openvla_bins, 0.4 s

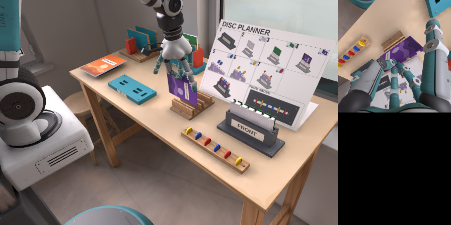R 40 -129 858, 18 73 66, 71 -56 43, 0, tips 0 -6 146, 98 -32 141, 6 7 148, -6 7 148, -95 -31 142. Camera 1395, -10 -78 -61

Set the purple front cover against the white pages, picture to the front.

166 119 80 128 127 129 0 128 128 128 129 127 127 128 128 128 128 128 128 131 129 129
